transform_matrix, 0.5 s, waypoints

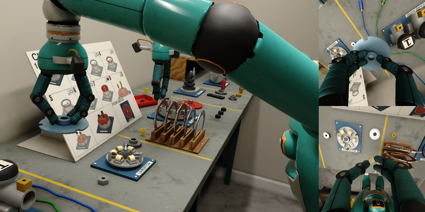R 521 51 178, 0 0 -100, 11 -99 0, 8, tips 0 -13 146, 12 14 147, -12 10 147. L 618 350 182, 0 -1 -100, 65 76 -1, 19, tips 0 19 144, 12 -17 145, -12 -17 145. Base. Camera 277 854 406, 27 -91 -30, -95 -31 10
right matrix: 0.994 0.109 0.000 0.521 0.109 -0.994 -0.004 0.051 -0.001 0.004 -1.000 0.178; gripper: 0.008; thumb: 0.000 -0.013 0.146; index: 0.012 0.014 0.147; middle: -0.012 0.010 0.147
left matrix: -0.759 0.651 -0.004 0.618 0.651 0.759 -0.006 0.350 -0.001 -0.007 -1.000 0.182; gripper: 0.019; thumb: 0.000 0.019 0.144; index: 0.012 -0.017 0.145; middle: -0.012 -0.017 0.145
base: 0.000 0.000 0.000

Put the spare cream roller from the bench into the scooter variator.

right matrix: 1.000 0.009 0.002 0.527 0.009 -1.000 -0.004 0.141 0.002 0.004 -1.000 0.118; gripper: 0.005; thumb: 0.000 -0.011 0.145; index: 0.012 0.011 0.146
left matrix: -0.759 0.651 -0.004 0.618 0.651 0.759 -0.006 0.350 -0.002 -0.007 -1.000 0.183; gripper: 0.004; thumb: 0.000 -0.012 0.128; index: 0.012 0.009 0.132; middle: -0.012 0.009 0.132
